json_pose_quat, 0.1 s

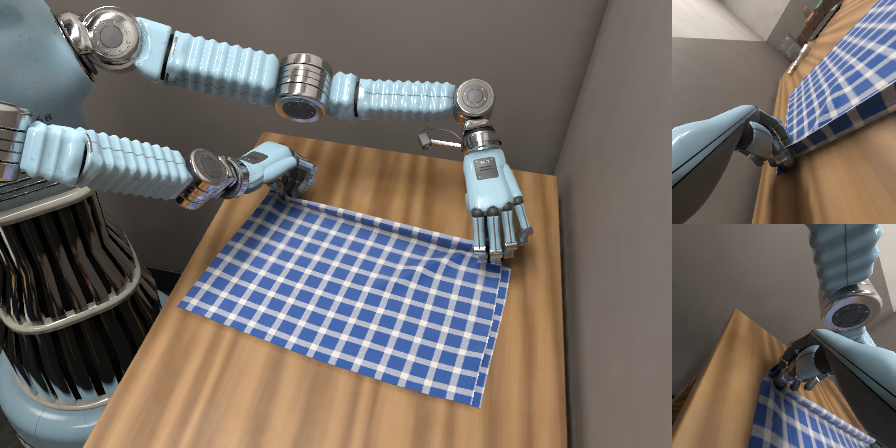R 303 383 26, 1 24 -97, -42 88 21, 0, tips 18 86 124, 24 101 127, 8 95 128, -11 90 122, -28 93 106. L 610 600 25, 21 13 -97, -83 54 -11, 0, tips 16 -79 126, 24 -92 127, 7 -94 128, -11 -90 123, -28 -93 106. Camera 1103 -14 752, -62 40 -67, 52 85 2
{"right": {"position": [0.303, 0.383, 0.026], "rotation": [0.031, -0.211, 0.970, 0.115], "gripper": 0.000, "thumb": [0.018, 0.086, 0.124], "index": [0.024, 0.101, 0.127], "middle": [0.008, 0.095, 0.128], "ring": [-0.011, 0.090, 0.122], "little": [-0.028, 0.093, 0.106]}, "left": {"position": [0.610, 0.600, 0.025], "rotation": [0.126, -0.478, 0.869, 0.008], "gripper": 0.000, "thumb": [0.016, -0.079, 0.126], "index": [0.024, -0.092, 0.127], "middle": [0.007, -0.094, 0.128], "ring": [-0.011, -0.090, 0.123], "little": [-0.028, -0.093, 0.106]}}

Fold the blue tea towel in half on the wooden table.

{"right": {"position": [0.302, 0.383, 0.025], "rotation": [0.030, -0.211, 0.970, 0.115], "thumb": [0.017, 0.097, 0.119], "index": [0.024, 0.097, 0.126], "middle": [0.006, 0.089, 0.126], "ring": [-0.011, 0.094, 0.123], "little": [-0.028, 0.096, 0.107]}, "left": {"position": [0.610, 0.600, 0.024], "thumb": [0.018, -0.095, 0.120], "index": [0.023, -0.086, 0.124], "middle": [0.006, -0.089, 0.125], "ring": [-0.011, -0.094, 0.123], "little": [-0.028, -0.096, 0.107]}}
